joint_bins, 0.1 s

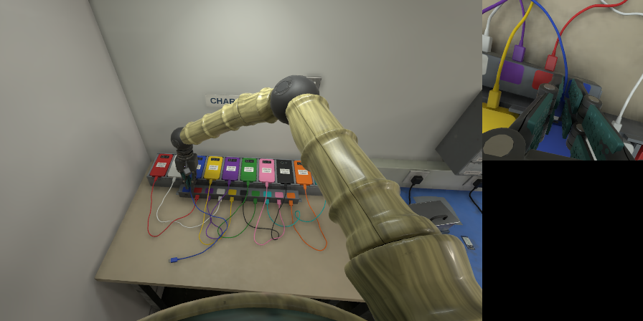R joints 94 5 48 69 -60 -57 66, 820 73 884, -11 2 -99, 27 96 -1, 11. Torso joints 824. Base. Camera 130 -16 1675, 70 -14 -70, -19 -98 0

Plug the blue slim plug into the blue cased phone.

128 128 128 127 128 128 127 0 128 128 128 128
